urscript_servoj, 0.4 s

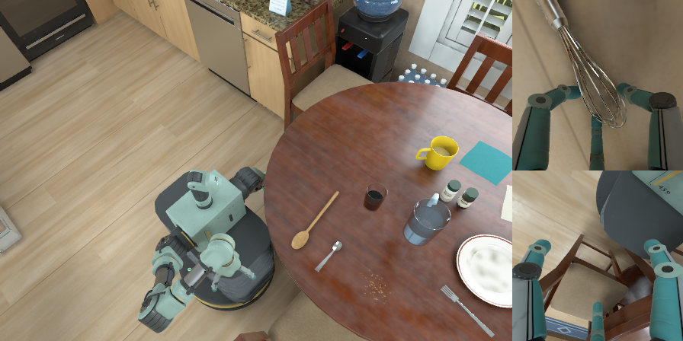R joints 132 32 -79 109 -93 134 128, 310 -122 924, 0 0 -100, 0 100 0, 142, tips 0 -82 147, 71 41 147, -71 41 147. L joints -11 35 -99 29 -76 -20 21, -78 484 30, 4 11 -99, 96 26 7, 57, tips 0 41 147, 29 -18 145, -29 -19 145. Torso joints 16. Camera 720 -264 2221, -42 33 -84, 71 70 -8
servoj([2.3097, 0.5524, -1.3860, 1.9045, -1.6214, 2.3362, 2.2379]) # right
rq_move(0) # right
set_thumb([0.000, -0.082, 0.147]) # right
set_index([0.071, 0.041, 0.147]) # right
set_middle([-0.071, 0.041, 0.147]) # right
servoj([-0.1853, 0.6048, -1.7209, 0.5040, -1.3342, -0.3490, 0.3630]) # left
rq_move(153) # left
set_thumb([0.000, 0.041, 0.147]) # left
set_index([0.029, -0.018, 0.145]) # left
set_middle([-0.029, -0.019, 0.145]) # left
set_torso([0.016])

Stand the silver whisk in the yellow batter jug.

servoj([-0.2032, 0.6877, -1.6824, 0.7067, -1.0669, -0.4176, -0.1464]) # left
rq_move(179) # left
set_thumb([0.000, 0.025, 0.142]) # left
set_index([0.024, -0.006, 0.143]) # left
set_middle([-0.025, -0.005, 0.142]) # left
